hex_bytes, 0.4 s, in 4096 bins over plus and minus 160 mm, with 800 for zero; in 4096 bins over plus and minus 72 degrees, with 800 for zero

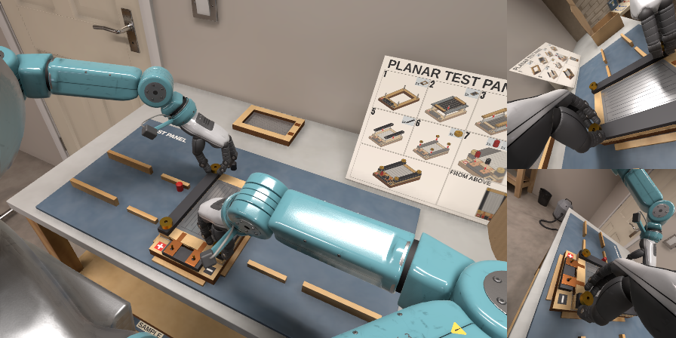R -62 546 396, 0 100 0, -57 0 82, 28, tips 15 25 124, 24 68 125, 6 68 125. L -88 546 613, 0 100 0, -100 0 7, 14, tips 19 -33 124, 24 -59 124, 5 -63 125. Base. Camera 614, 0 67 74, 100 0 0

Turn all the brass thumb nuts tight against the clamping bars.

7FD7FB8018018008B9FA782A9527747E87677CC7F37767B980880B7757F180A4F1CA884288E81F8087C17FE7FE79C80F800800800
